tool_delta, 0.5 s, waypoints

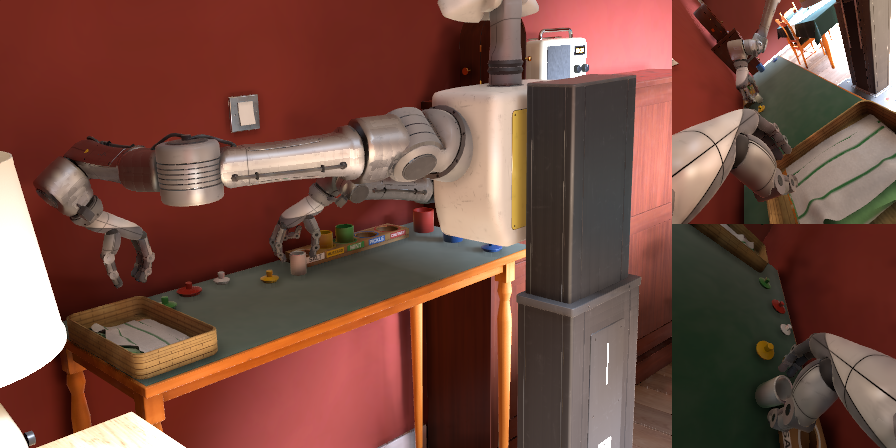R -119 545 1894, -2 99 17, -99 0 -12, 57, tips 13 14 134, 25 87 135, 7 88 136, -11 44 71. L -431 469 1514, 0 100 0, -75 0 -66, 31, tips 15 -27 134, 25 -75 135, 6 -75 135, -11 -76 132. Base. Camera 596, -1 24 97, 100 4 0

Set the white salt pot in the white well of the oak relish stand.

R501500504501500500490t501504500i500495500m500494500r500500499 L500501501499501500501t500500500i500501500m500501500r500501500 B500500500
